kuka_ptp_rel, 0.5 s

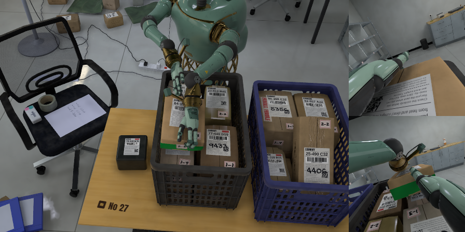R joints 96 -20 96 58 71 26 -87, 390 305 327, -27 85 -45, 94 33 7, 22, tips 47 88 62, 22 118 84, 13 126 87. L joints 125 39 34 48 -92 -50 86, 571 452 295, 43 3 -90, -36 -91 -20, 0, tips 54 -80 67, 20 -69 89, 5 -71 94. Torso joints 655. Camera 1054 954 1160, -45 -51 -73, -75 66 0

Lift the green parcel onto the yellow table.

R: PTP_REL {A1 -0.32, A2 0.18, A3 0.31, A4 0.36, A5 -0.68, A6 0.22, A7 0.25}
R: GRIP(18.3)
R: SET_index({index_x 0.1, index_y 0.9, index_z -1.1})
R: SET_middle({middle_x -3.4, middle_y 2.2, middle_z -1.7})
